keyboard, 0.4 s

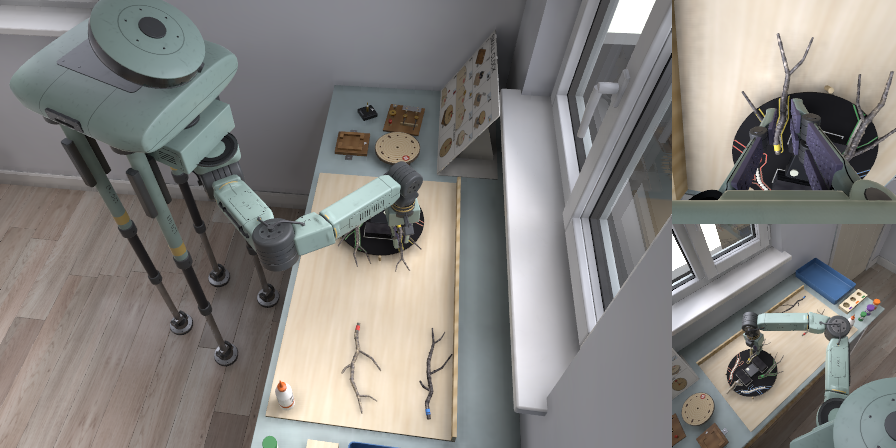R 122 1274 930, 0 100 0, -99 0 -14, 17. Base. Camera 1338, -4 79 61, 100 5 0

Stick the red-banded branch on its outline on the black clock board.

> a20 r27 s58 q2 z3
